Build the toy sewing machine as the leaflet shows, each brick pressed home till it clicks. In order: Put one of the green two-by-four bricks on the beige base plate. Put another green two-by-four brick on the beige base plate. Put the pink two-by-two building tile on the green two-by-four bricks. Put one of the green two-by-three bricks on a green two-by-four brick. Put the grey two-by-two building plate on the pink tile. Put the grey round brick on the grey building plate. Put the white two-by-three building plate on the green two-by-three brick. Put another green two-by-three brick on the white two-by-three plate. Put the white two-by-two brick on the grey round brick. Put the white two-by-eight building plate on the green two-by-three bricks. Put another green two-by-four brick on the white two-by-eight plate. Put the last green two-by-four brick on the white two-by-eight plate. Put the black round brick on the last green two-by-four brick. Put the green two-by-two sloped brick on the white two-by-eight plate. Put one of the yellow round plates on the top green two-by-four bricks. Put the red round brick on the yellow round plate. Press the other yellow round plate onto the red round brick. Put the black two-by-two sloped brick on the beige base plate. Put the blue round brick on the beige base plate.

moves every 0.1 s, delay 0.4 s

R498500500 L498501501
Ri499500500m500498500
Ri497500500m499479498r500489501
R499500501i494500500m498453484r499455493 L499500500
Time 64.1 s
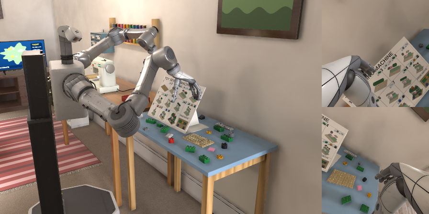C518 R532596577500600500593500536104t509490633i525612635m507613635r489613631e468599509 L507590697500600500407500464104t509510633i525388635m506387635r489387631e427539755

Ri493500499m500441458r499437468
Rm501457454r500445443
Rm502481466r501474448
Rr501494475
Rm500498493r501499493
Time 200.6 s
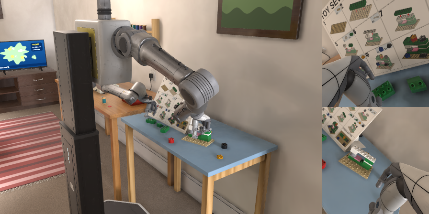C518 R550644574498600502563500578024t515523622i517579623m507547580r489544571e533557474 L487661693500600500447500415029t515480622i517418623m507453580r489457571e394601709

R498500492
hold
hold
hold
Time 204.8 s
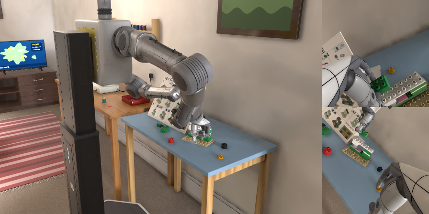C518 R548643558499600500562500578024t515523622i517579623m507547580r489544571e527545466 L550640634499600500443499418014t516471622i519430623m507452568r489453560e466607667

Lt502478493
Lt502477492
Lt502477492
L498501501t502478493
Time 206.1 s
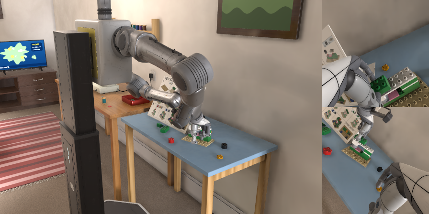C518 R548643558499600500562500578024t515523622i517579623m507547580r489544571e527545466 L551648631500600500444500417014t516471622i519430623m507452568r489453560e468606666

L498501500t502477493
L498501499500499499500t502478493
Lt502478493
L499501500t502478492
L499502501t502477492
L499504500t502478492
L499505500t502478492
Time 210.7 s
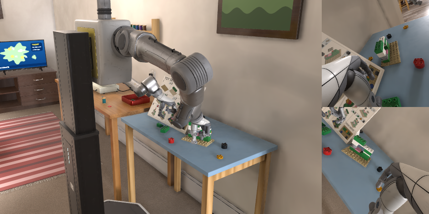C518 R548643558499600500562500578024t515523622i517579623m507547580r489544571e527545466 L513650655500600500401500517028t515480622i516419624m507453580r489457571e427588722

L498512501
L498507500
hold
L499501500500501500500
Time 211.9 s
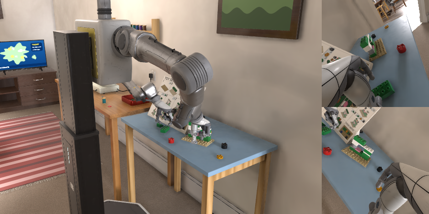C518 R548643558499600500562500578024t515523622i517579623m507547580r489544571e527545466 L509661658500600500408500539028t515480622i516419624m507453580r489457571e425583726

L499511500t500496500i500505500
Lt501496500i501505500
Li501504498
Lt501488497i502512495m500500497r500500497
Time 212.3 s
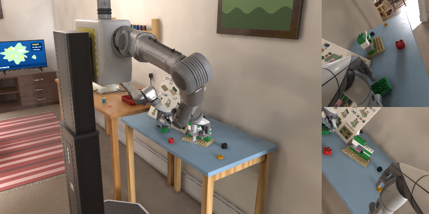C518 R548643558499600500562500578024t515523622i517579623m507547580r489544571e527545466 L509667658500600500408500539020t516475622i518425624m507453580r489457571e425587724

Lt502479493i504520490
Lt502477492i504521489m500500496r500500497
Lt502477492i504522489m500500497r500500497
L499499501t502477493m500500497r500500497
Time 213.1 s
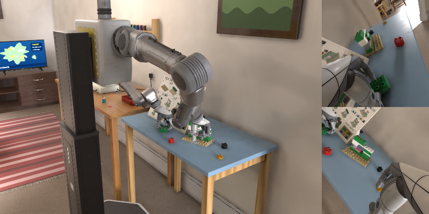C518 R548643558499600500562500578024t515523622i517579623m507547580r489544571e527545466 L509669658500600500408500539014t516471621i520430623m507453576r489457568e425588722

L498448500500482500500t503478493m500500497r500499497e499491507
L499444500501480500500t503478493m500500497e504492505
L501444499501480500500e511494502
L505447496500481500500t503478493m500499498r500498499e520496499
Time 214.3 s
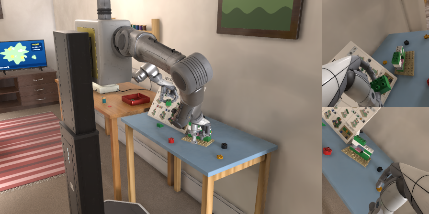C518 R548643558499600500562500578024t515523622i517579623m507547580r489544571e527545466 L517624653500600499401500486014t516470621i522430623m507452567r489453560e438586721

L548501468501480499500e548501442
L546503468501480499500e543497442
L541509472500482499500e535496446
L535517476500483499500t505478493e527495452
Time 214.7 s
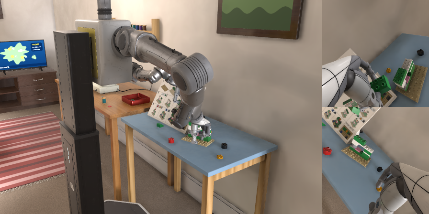C518 R548643558499600500562500578024t515523622i517579623m507547580r489544571e527545466 L536622640499600499409499459014t516470621i522430623m507452567r489453560e462592702

L527527482500484499500t506478493e522492463
L519534487500485498500t506478493e520488474
L510536493500487498500t506478493e516487484
L504532497500489499500t506478493e513487490
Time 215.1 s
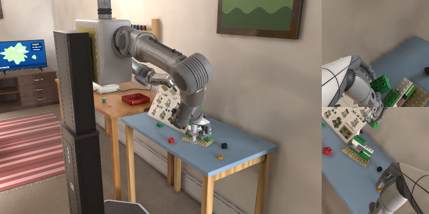C518 R548643558499600500562500578024t515523622i517579623m507547580r489544571e527545466 L555623628499600500423499436014t516470621i522430623m507452567r489453560e479592679

L501524499500493499500t506478493e509490494
L500517501t507478493e506494498
L499508501t507478493e503496500
Lt507478493
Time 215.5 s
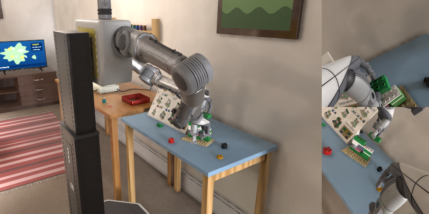C518 R548643558499600500562500578024t515523622i517579623m507547580r489544571e527545466 L563636622500600500439500421014t516470621i522430623m507452567r489453560e487588667

Lt507478493
Lt507478493
L499501500500499500500t507478493
L498504500500498500500t508478493e503497497
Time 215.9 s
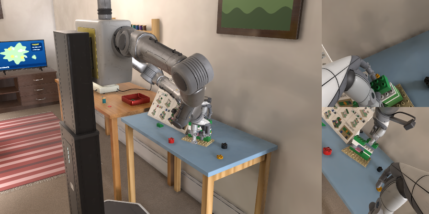C518 R548643558499600500562500578024t515523622i517579623m507547580r489544571e527545466 L564643622500600500444500417014t516470621i522430623m507452567r489453560e489586666

L498507500500496500500t508478493e504496496
L498510500500495500500t508478493e505496494
L498511499500494500500t508478493e505496493
L499509500500496500500t508478493e505495495
L499507500500498500500t509478492e505494497
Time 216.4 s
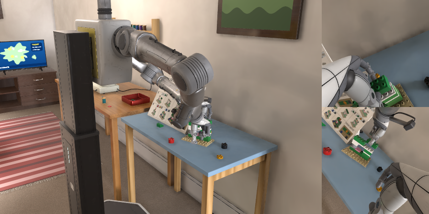C518 R548643558499600500562500578024t515523622i517579623m507547580r489544571e527545466 L564644622500600500445500417014t516470621i522430623m507452567r489453560e489585665

Lt509477492e503495499
Lt509477493
Lt509478493i500522490
Lt509478493
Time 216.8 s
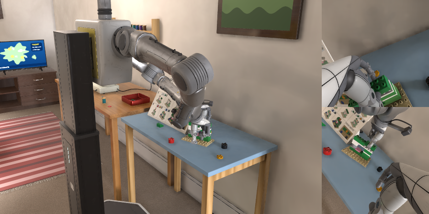C518 R548643558499600500562500578024t515523622i517579623m507547580r489544571e527545466 L564648621500600500451500413014t516470621i522430623m507452567r489453560e491584663

Lt509477492
L498501501t510477492i504521491e503496501
L498502501t510477492e504494502
L498501501t510477492e504494502
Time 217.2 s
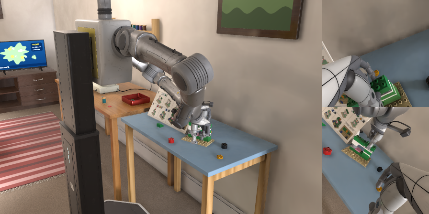C518 R548643558499600500562500578024t515523622i517579623m507547580r489544571e527545466 L564648622500600500451500413014t516470622i520429623m507452567r489453560e491584663

Lt510477492
L499502501t510477492
L499503501t510477492e504494500
L498505500t509477492e506491500
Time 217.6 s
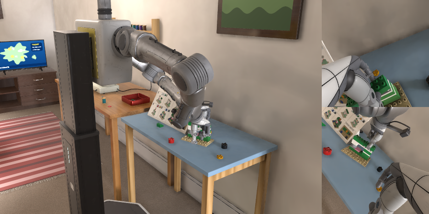C518 R548643558499600500562500578024t515523622i517579623m507547580r489544571e527545466 L563649622500600500451500413014t516470622i518429624m507452567r489453560e492583664

L498507500t509478492e506491499
L499509500t509478492e504494498
L499511500t509478493e503496498
L499513500t502478494i505523489e502499497
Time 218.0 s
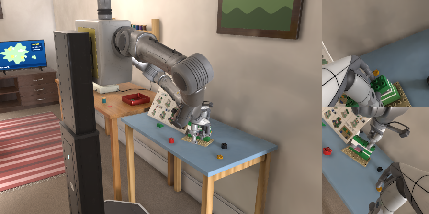C518 R548643558499600500562500578024t515523622i517579623m507547580r489544571e527545466 L563649622500600500451500413014t516470622i518429624m507452567r489453560e492582664

L499514500t502478494e500501497
L499513500t502479494
Lt502478494i493520491
Lt502478494i491518493
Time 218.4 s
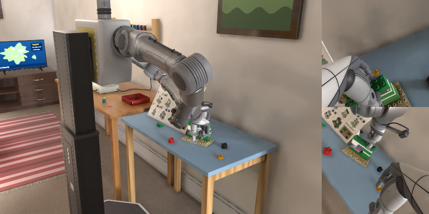C518 R548643558500600500562500578024t515523622i517579623m507547580r489544571e527545466 L564650622501600501451501413014t516470621i518429623m507452567r489453560e494579665

Lt502478494i493519492
L497509501t502478494i500522491
L497510501t502478494
L497512501t502478494
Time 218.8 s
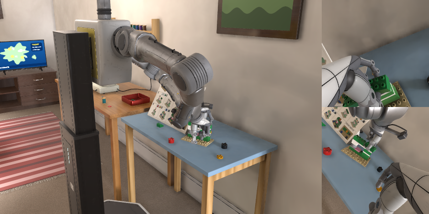C518 R548643558500600500562500578024t515523622i517579623m507547580r489544571e527545466 L564651622501600500451501413013t516470620i529431621m507452567r489453560e494579664

L497512501t502478494
Lt502478494
Lt502478495
Lt502478495
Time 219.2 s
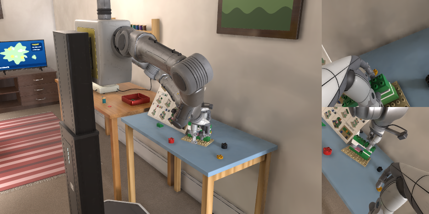C518 R548643558500600500562500578024t515523622i517579623m507547580r489544571e527545466 L564651622501600500451500413014t516471620i520430622m507452567r489453560e494579664

L497510501t502478495
L497506501t502478495e502497499
L497502501t502478495e504493501
L497502501t502478494e503494501
Lt502477494
Lt502477493
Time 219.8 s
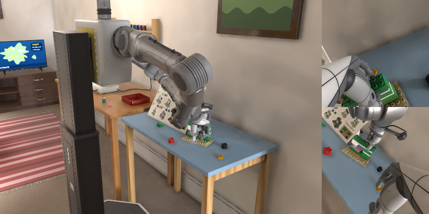C518 R548643558500600500562500578024t515523622i517579623m507547580r489544571e527545466 L564652622501600500451501413014t516471620i519430621m507452567r489453560e494579664

Lt502477493
Lt502477493
Lt502477493
L498503500t502477493
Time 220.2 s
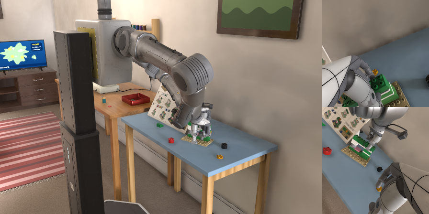C518 R548643558499600500562500578024t515523622i517579623m507547580r489544571e527545466 L564651622500600500451500413014t516471621i519430622m507452567r489453560e495577665

L498501500t502477493
L498499500t502477493
L498498501t502477493
L498497501t502477493
Lt502477492
Lt502477493i504522489
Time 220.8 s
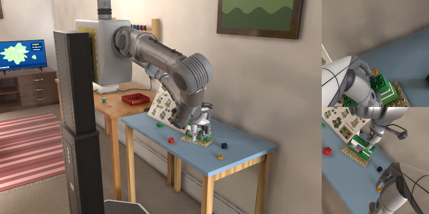C518 R548643558499600500562500578024t515523622i517579623m507547580r489544571e527545466 L564651622500600500451500413014t516471621i519430623m507452567r489453560e495577665

Lt502477493
Lt502478493
Lt502478493
Lt503478492
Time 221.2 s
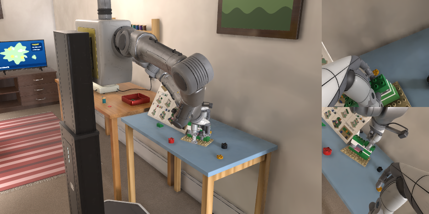C518 R548643558499600500562500578024t515523622i517579623m507547580r489544571e527545466 L563650622500600500451500413014t516471622i519430623m507452567r489453560e495577665

hold
Li489520488
hold
Lt506478492i493522487
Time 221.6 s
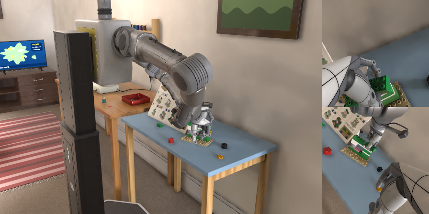C518 R548643558499600500562500578024t515523622i517579623m507547580r489544571e527545466 L563650622500600500451500413012t516470622i534433623m507452567r489453560e495577665

Lt506477492i503521489
Lt506476492i504521490
Lt506477492
L499501500500501500500t506477492
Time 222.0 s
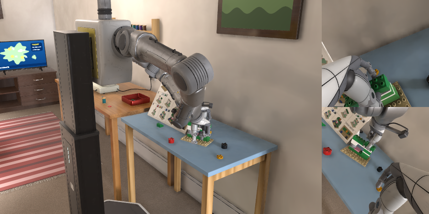C518 R548643558499600500562500578024t515523622i517579623m507547580r489544571e527545466 L563650622500600500451500413014t516471622i519430623m507452567r489453560e495577665

L499501500500504500500t506477492
L498501501500506500500t506477492
L498501501500506500500t506477492
L499501501500504500500
hold
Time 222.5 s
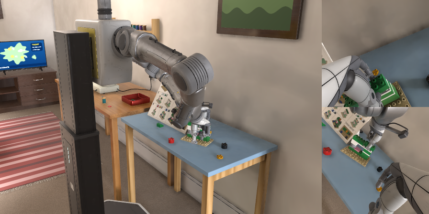C518 R548643558499600500562500578024t515523622i517579623m507547580r489544571e527545466 L563650622500600500450500413014t516471622i518430623m507452567r489453560e495577665

L499501500
L498502500
L498504500
L499505501
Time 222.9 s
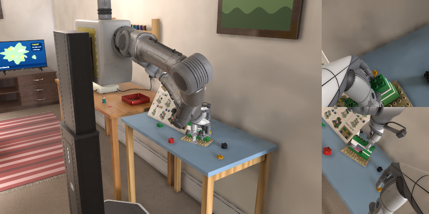C518 R548643558499600500562500578024t515523622i517579623m507547580r489544571e527545466 L563650622500600500444500417014t516471622i518430623m507452567r489453560e495576667

L499507501
L499509501
L499511500
L499512500499500500500
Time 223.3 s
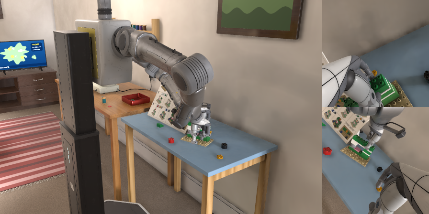C518 R548643558499600500562500578024t515523622i517579623m507547580r489544571e527545466 L563651622500600500444500417014t516471622i518430623m507452567r489453560e495576667

L499513500t502478495
Lt502478495
Lt502478495
Lt502477494
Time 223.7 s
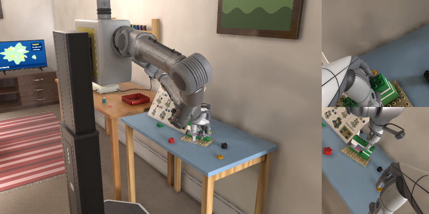C518 R548643558500600500562500578024t515523622i517579623m507547580r489544571e527545466 L563652622500600501444501417014t516471620i518430622m507452567r489453560e495577667

Lt502477494
L498508500t502477494
L498504500t502477494
L498502500t502477494
L498502500t502477494
Lt502477494i504521491
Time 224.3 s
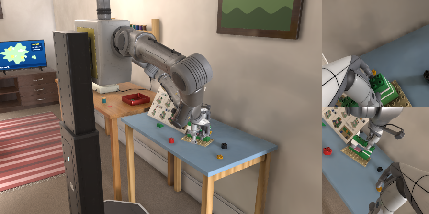C518 R548643558500600500562500578024t515523622i517579623m507547580r489544571e527545466 L563652622501600500444500417014t516472620i518431621m507452567r489453560e495577667

Lt502477493
Lt502477493
L499502500t501488497i501512496
L499501500t500501500i499501500
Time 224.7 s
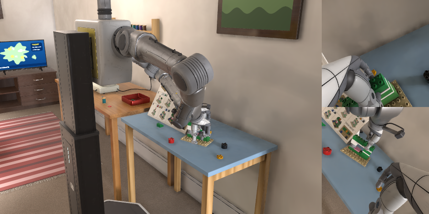C518 R548644558499600500562500578024t515523622i517579623m507547580r489544571e527545466 L563652622500600500444500417014t516471621i518430622m507452567r489453560e495577667

L499501500i499500500
L499500500t500501500
Li500500499e503495499
Lt500501500i500499500
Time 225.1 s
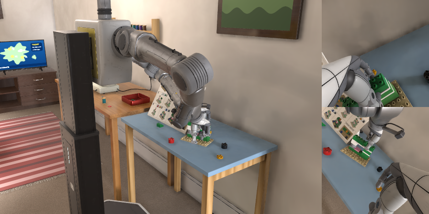C518 R548643558499600500562500578024t515523622i517579623m507547580r489544571e527545466 L563652622500600500444500417014t516471621i519430623m507452567r489453560e495577667

Lt499504500i499495500m500500501
Lt499508500i499490500m500501506r500502505
Li499490500m500502508
Lt499503500i499495500m500501509r500501506
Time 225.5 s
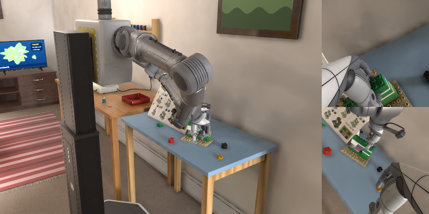C518 R548643558499600500562500578024t515523622i517579623m507547580r489544571e527545466 L563651622500600500444500417018t516474622i518428623m507452567r489453560e495577667

Lm500500507r500501506
L499497500i500500501r500501505
L499492500m500500503r500502504
L499486500500499500500
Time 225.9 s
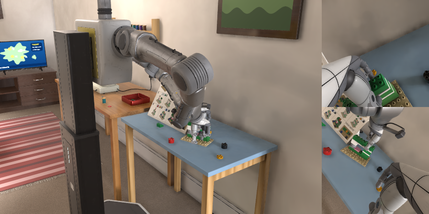C518 R548643558499600500562500578024t515523622i517579623m507547580r489544571e527545466 L563652622500600500444500417028t515480622i517420623m507453572r489455564e495576667

L499480500e506486506
L498480500r500500501e510480506
L498483500e510479505
L498488501e507485503
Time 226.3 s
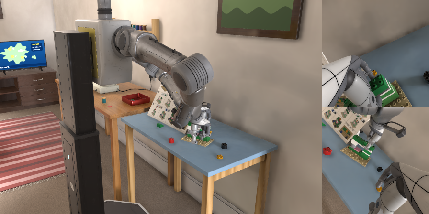C518 R548643558499600500562500578024t515523622i517579623m507547580r489544571e527545466 L563650622500600500444500417029t515480622i517418624m507453579r489456570e495576668

L497493500e503492502
L496498500e502496500
hold
hold
